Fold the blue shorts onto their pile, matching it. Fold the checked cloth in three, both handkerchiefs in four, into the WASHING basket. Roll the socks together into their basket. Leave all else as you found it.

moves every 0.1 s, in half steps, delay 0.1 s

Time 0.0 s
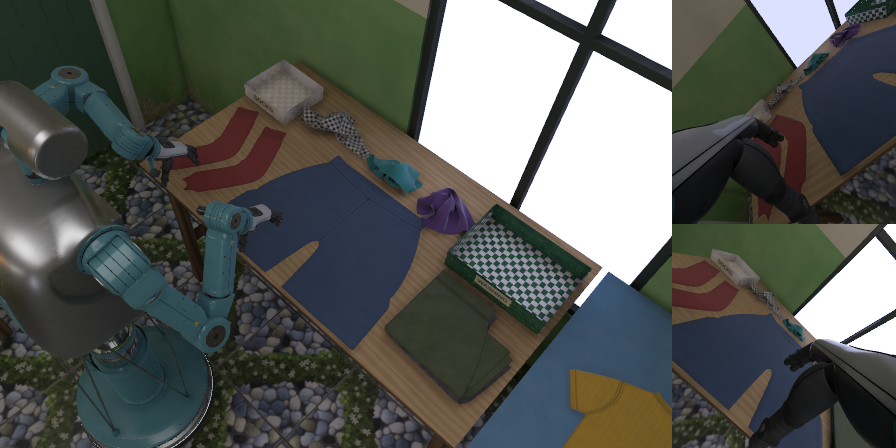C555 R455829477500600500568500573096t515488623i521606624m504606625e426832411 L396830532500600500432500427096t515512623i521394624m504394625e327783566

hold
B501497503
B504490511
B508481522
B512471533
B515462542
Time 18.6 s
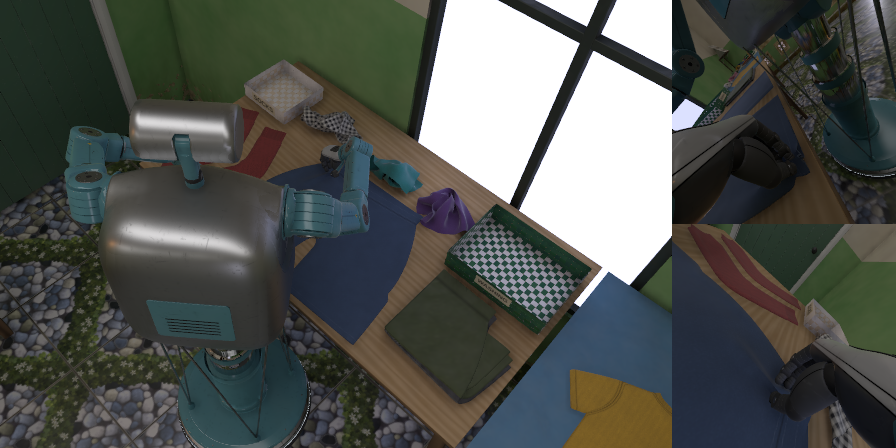C555 R505881576498600502442497582017t516534623i521564624m504568625e515822487 L415880530502600499421502561000t517456623i522443625m504447623e344794522

hold
Rt499496501
hold
Rt500496501i500501500
Ri500501501m500499501
Rt500495501i500502501
Rt499496502i500500501m500496501
Rt500504499i500497499m500498499
Rt501512497i500492498m500496498
Rt501514496i500491497m500496498
Rt501516494i499490496m500494498
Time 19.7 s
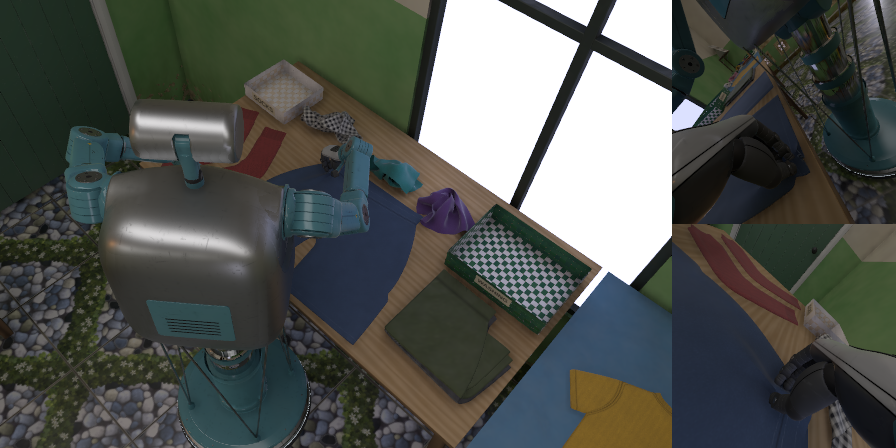C555 R505881576498600502442497582008t516539622i521560624m504564624e515822487 L415880530502600499421502561000t517456623i522443625m504447623e344794522

Rt501513495i499490497
Rt502518492i499488496m500493498
hold
Rt504525487i499483492m501492497
Rm501492497
Rt504527486i500480491m501491497
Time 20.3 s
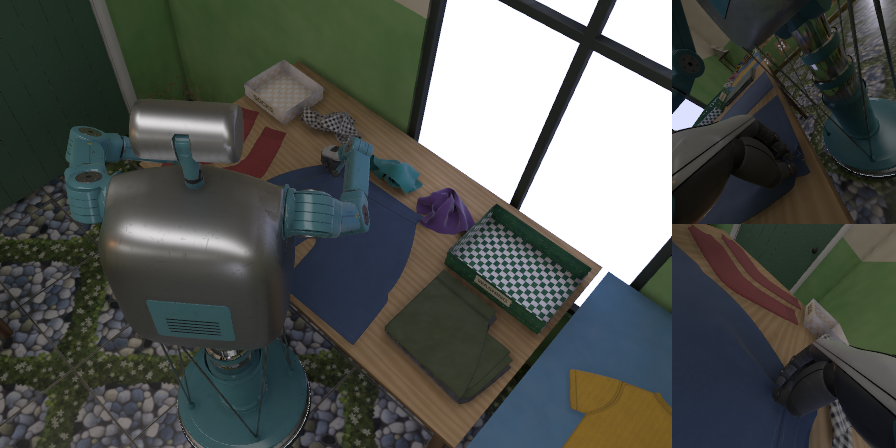C555 R505881575498600502442497582000t515543621i519557623m504559623e515822487 L415880530502600499421502561000t517456623i522443625m504447623e344794522

Rt505527485
Rt505528485i502479491
Ri502478490m500490496
Rt505529484
R500502500i500477490
hold
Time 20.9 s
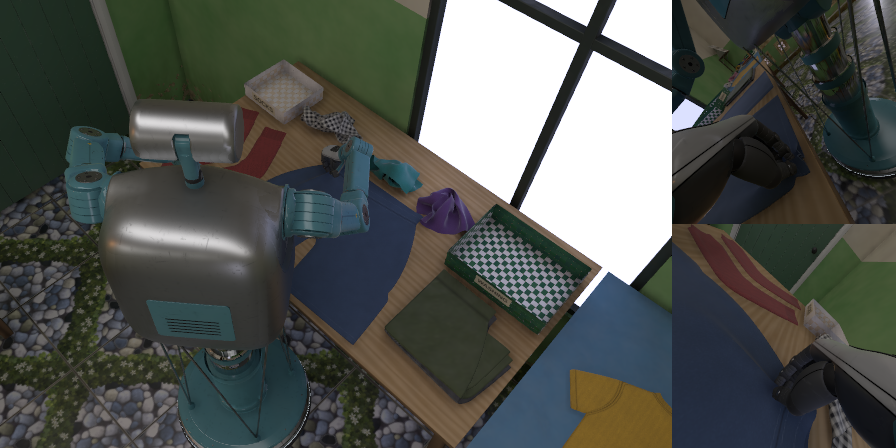C555 R505881576498600502442497582000t516543622i521557624m505558624e515822487 L415880530502600499421502561000t517457623i522443625m504447623e344794522

Rm500490495
Rt504530483i499477489m500489495
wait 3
R502498499t505531483 L499498498
R504492498 L501490497
R504486498 L505480496501500502500
R503480497 L506472493
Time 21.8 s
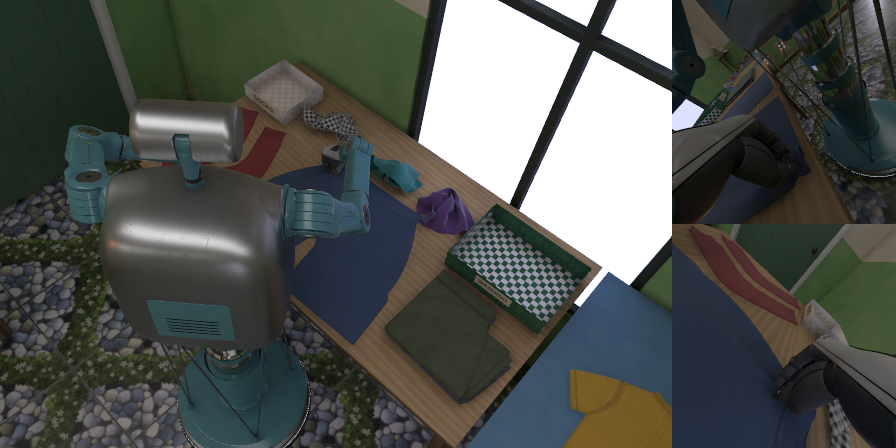C555 R505880575498600502442497582000t516543622i521557625m504558624e515822486 L416879529501600499421502561000t517456623i522443625m504447623e344793522

R505476496i499476488 L507468492501502502500
R506474495 L509466491
R508476494 L511462491e498474510
R508478494 L512462488e498472510
R508476494503500501500m501489495 L514462487500502500500
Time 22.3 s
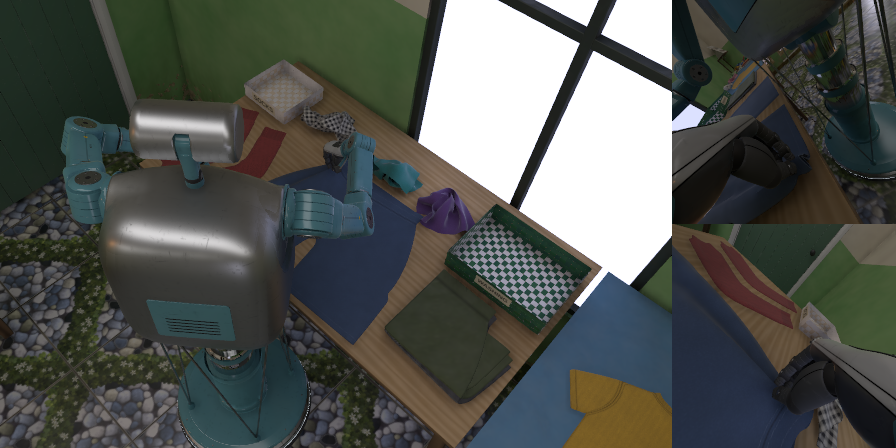C555 R507873574498600502442497582000t515543622i520557625m504558624e518823484 L418869527500600500421500562000t517456623i522443625m504447623e343786524

R507476492 L514462487500504500500
R509478491 L516462486500504500500
R509480491501500502500 L517462484500504500500
R511480491 L520462482500504500500
R513480490 L521462479498504501500
